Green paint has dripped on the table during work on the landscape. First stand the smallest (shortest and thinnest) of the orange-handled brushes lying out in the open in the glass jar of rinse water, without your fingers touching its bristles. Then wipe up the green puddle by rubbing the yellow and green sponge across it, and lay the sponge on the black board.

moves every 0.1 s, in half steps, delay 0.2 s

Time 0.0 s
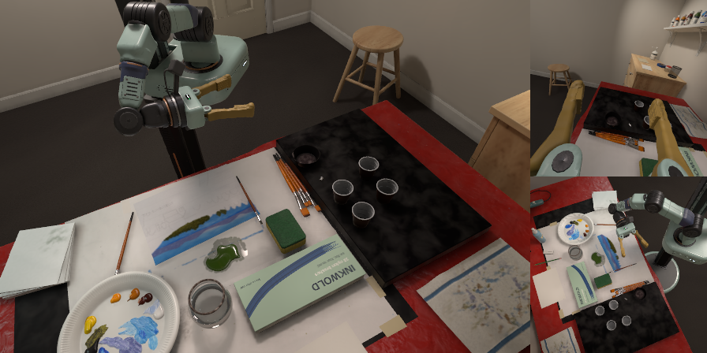C549 R484607402587512547547504412100e441572416

hold
R500504500
R500518500e500518500
R500534500e500534500
R500546500e500544500
R500550500e500548498
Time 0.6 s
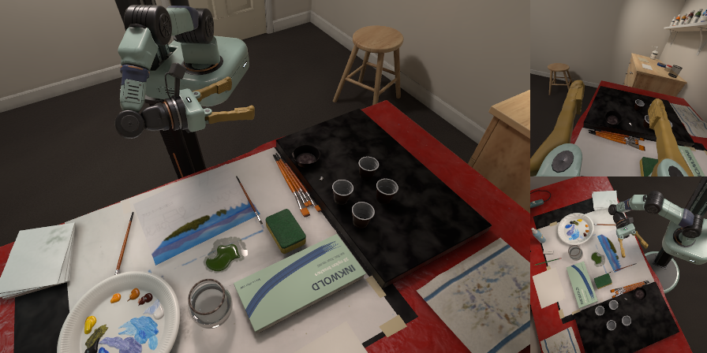C549 R484612402587512547547504412100e440576416

R500550500e500548498
R500544500e500544500
R500542500e500542500
R500540500e500540500
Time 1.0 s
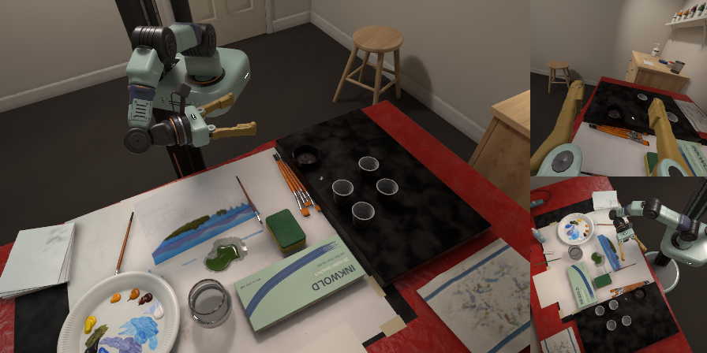C549 R484622402587512547547504412100e440586416

R500538500e500538500
R500528500e502532504
hold
hold
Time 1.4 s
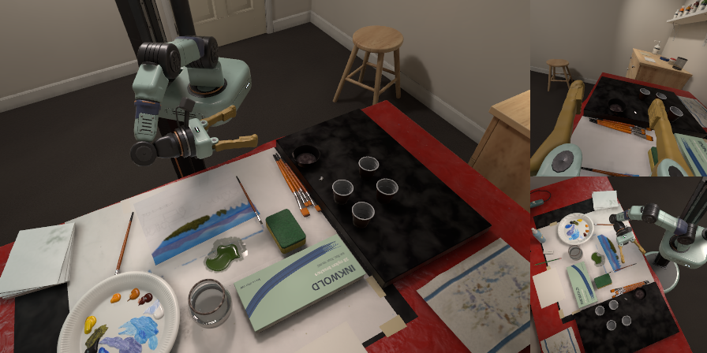C549 R484629402587512547547504412100e440594416

hold
hold
hold
R500510500492498505480
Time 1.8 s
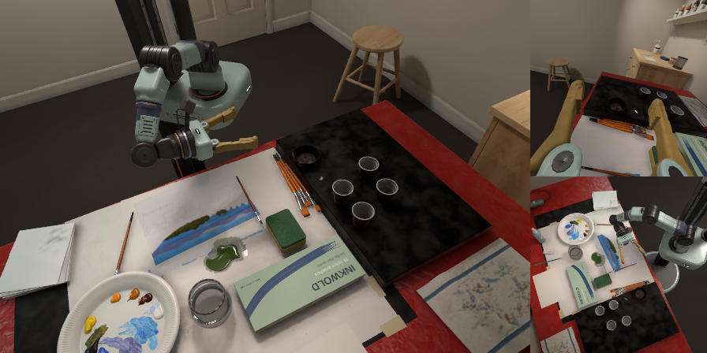C549 R484629402587512547547504412100e441595416

R502520498481496515470
R502536496466490525500
R500548496451484532461
R496554494443478536500
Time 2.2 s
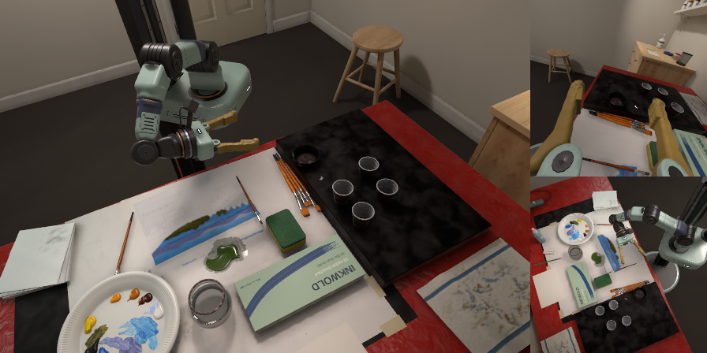C549 R484635401582532548552494415090e442592417

R494556494443472538472
R493556491443466536500
R491554489443460534490
R489550487447456532500
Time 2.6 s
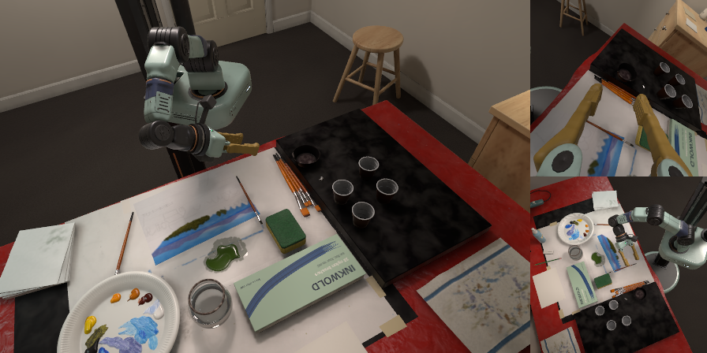C549 R483645400562566543569479431051e448585421

R489546485449452530489
R489544483452448526500
R489544481456444525495
R490540479458442523500
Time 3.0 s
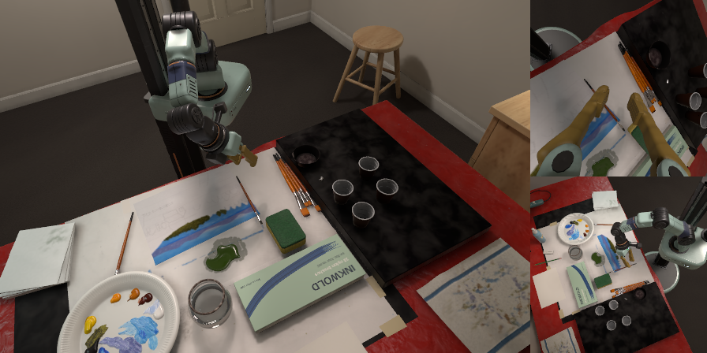C549 R481656397532590529592477469031e456580425

R492538477460440521500
R494534477464440519500
R498530480471442518500
R499522484477456512500
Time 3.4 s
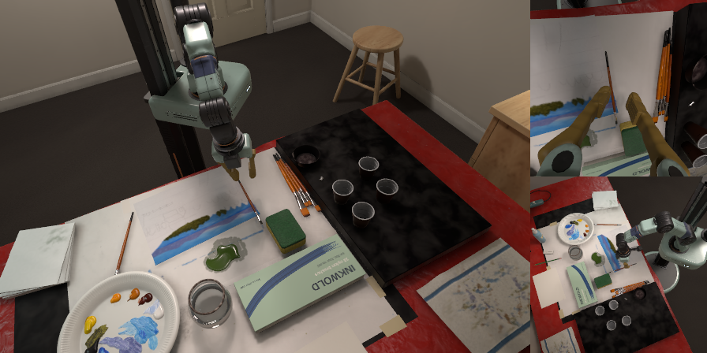C549 R479665392506599508597492523026e462579428

R499514490485470507500
R498506496494486504500
R500502498498496502500
hold
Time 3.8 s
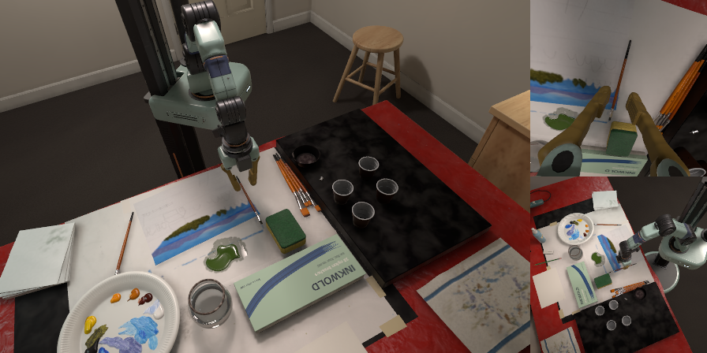C549 R479667390500600500591500541026e464579429

hold
R500506502500500500488
R500516502
R502528500
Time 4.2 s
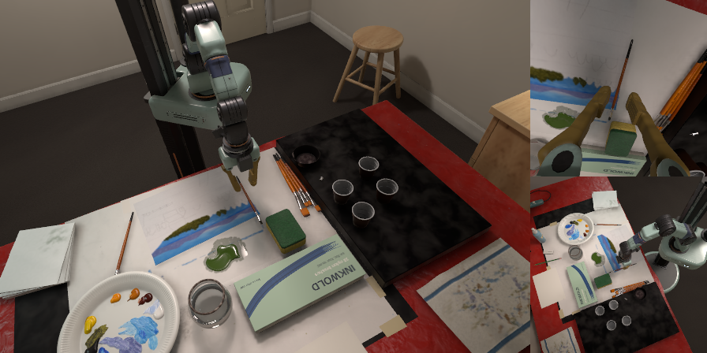C549 R479668390500600499591500541026e464579429

R502538500500498500500
R502542500
R502538502
R500530502
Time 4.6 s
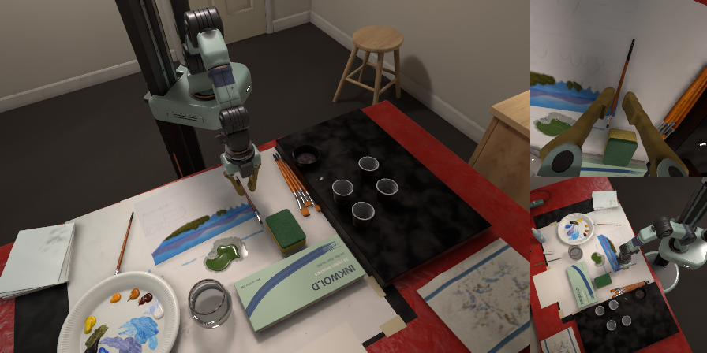C549 R480677390500600500591500542014e466583426

R500524500
R500516500
R500508500
R500510500500498500486
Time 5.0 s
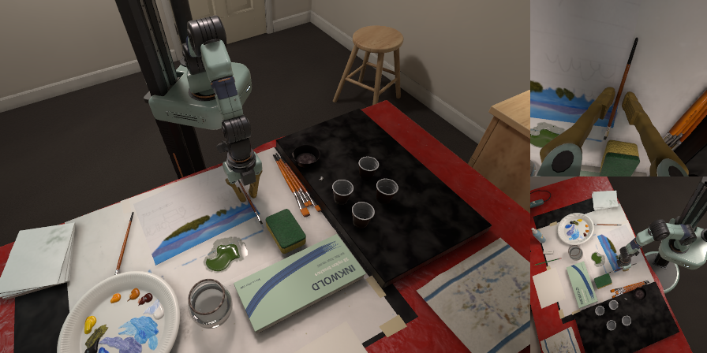C549 R479680390500600499591500542014e466585424

hold
hold
hold
hold
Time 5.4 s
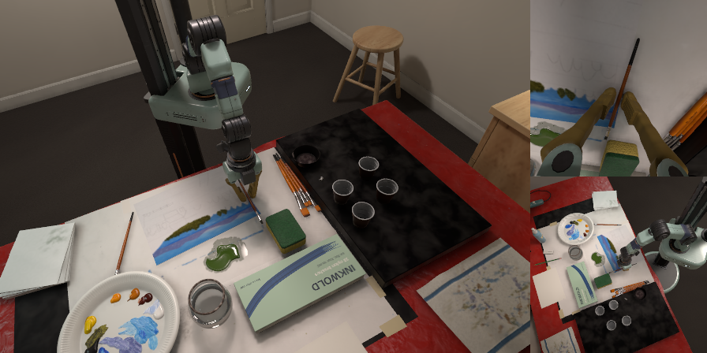C549 R479680390500600499590501543003e467585424

hold
hold
hold
hold
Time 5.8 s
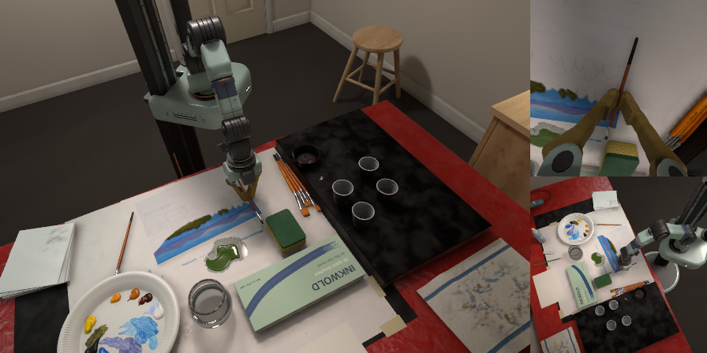C549 R479680390500600499590501543002e466585424

hold
hold
R502498500
R500486498
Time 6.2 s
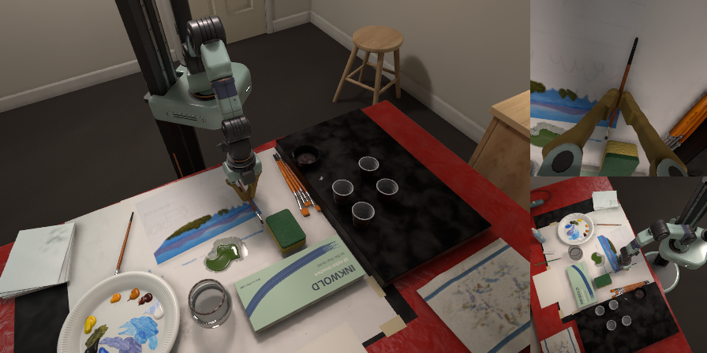C549 R479680390500600499590501543002e466585424

R497464492500496504500
R491446483499488510500
R485436463496476524500
R478434442493464536500
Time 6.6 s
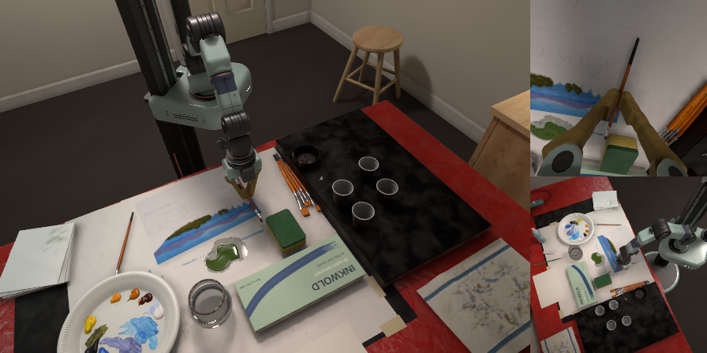C549 R479674389497600498588503547002e466582426

R476434426490454545500
R472436420488450549500
R473436416486448551500
R473438416486446551500
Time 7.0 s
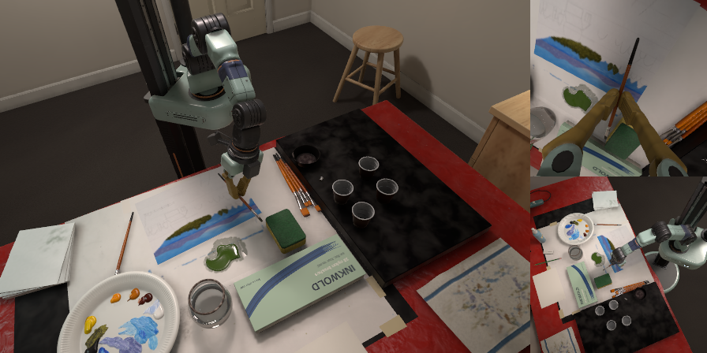C549 R474660375470595488565530570002e470586425

R473442416488446551500
R475446416488446551500
R475450414486446551500
R477452412486446549500
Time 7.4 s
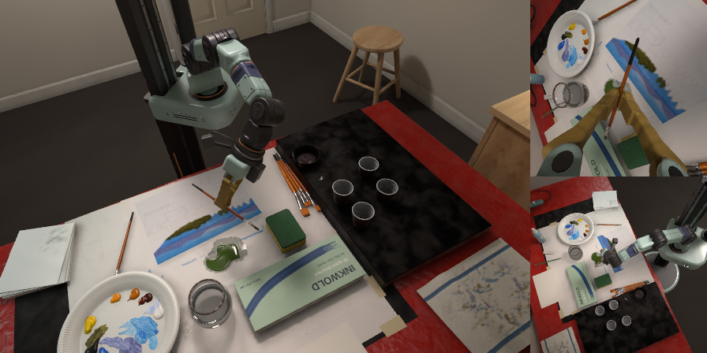C549 R468648357448578464520552583002e474593422

R479456414486446549500
R479460414486446551500
R479466414488446551500
R481470414488446551500
